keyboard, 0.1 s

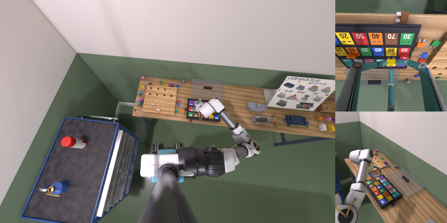R 254 991 433, 5 87 49, -81 -25 52, 27, tips 0 -22 200, 19 11 199, -14 8 198. Base. Camera 1082, 0 93 36, 100 1 0

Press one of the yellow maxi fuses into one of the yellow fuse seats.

> x15
